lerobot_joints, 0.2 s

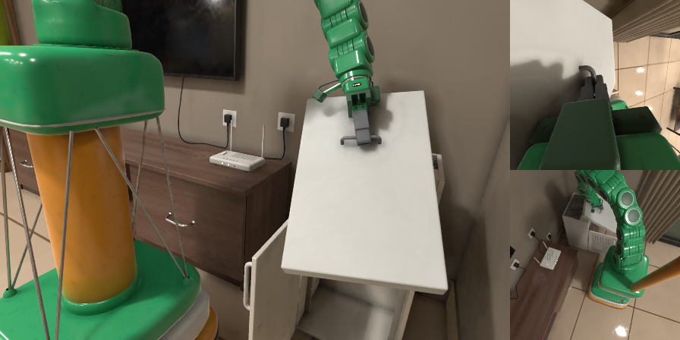R joints 57 18 -16 25 -25 12 69, 332 -517 708, -44 -35 -83, -86 -10 50, 7. Camera -348 -628 855, 82 46 -34, 50 -86 4
{"j1.pos": 56.9, "j2.pos": 18.3, "j3.pos": -15.7, "j4.pos": 25.0, "j5.pos": -25.2, "j6.pos": 12.0, "j7.pos": 68.8, "grip.pos": 8}

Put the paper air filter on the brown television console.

{"j1.pos": 51.4, "j2.pos": 18.3, "j3.pos": -17.1, "j4.pos": 24.2, "j5.pos": -21.7, "j6.pos": 15.9, "j7.pos": 71.9, "grip.pos": 0}
